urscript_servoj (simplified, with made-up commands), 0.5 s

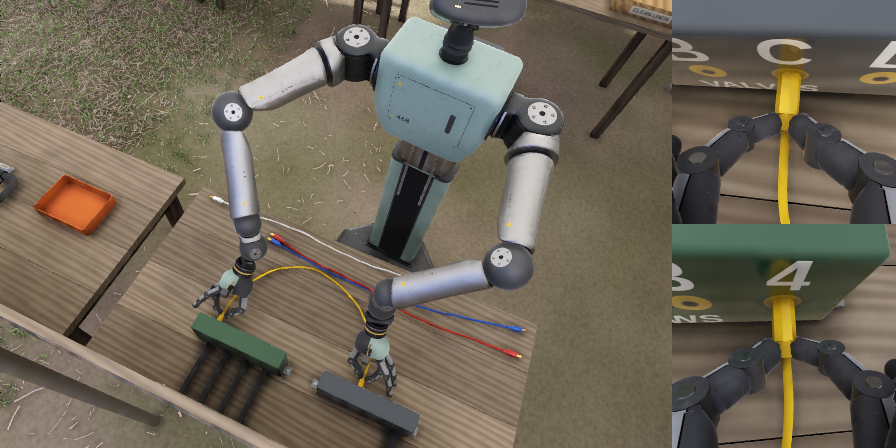R joints 82 36 -130 81 -17 -33 -150, 694 -281 894, 67 -6 -74, 10 -98 17, 2, tips 0 -10 143, 23 80 144, 0 10 145, -23 78 145. L joints 83 17 -126 82 -48 -40 -110, 647 155 898, 58 19 -79, 11 -98 -16, 1, tips 0 11 144, 23 -79 144, 0 -8 146, -23 -79 145. Torso joints 880. Base. Camera 941 144 2148, -46 -20 -86, -49 87 6
right: servoj([1.4327, 0.6261, -2.2692, 1.4219, -0.2912, -0.5711, -2.6228])
right: rq_move(251)
right: set_thumb([0.000, -0.010, 0.143])
right: set_index([0.023, 0.080, 0.144])
right: set_middle([0.000, 0.010, 0.145])
right: set_ring([-0.023, 0.078, 0.145])
left: servoj([1.4452, 0.2891, -2.1948, 1.4367, -0.8408, -0.6939, -1.9273])
left: rq_move(252)
left: set_thumb([0.000, 0.011, 0.144])
left: set_index([0.023, -0.079, 0.144])
left: set_middle([0.000, -0.008, 0.146])
left: set_ring([-0.023, -0.079, 0.145])
set_torso([0.880])
set_base([0.000, 0.000, 0.0000])

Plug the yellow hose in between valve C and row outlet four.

right: servoj([1.4372, 0.6560, -2.2871, 1.4722, -0.2323, -0.6154, -2.6439])
right: rq_move(255)
right: set_thumb([0.000, 0.027, 0.114])
right: set_index([0.023, 0.080, 0.145])
right: set_middle([0.000, -0.044, 0.092])
left: servoj([1.4487, 0.2933, -2.1935, 1.4529, -0.8483, -0.7007, -1.9191])
left: rq_move(255)
left: set_thumb([0.000, -0.028, 0.113])
left: set_middle([0.000, 0.046, 0.091])
set_base([0.001, 0.000, 0.0027])
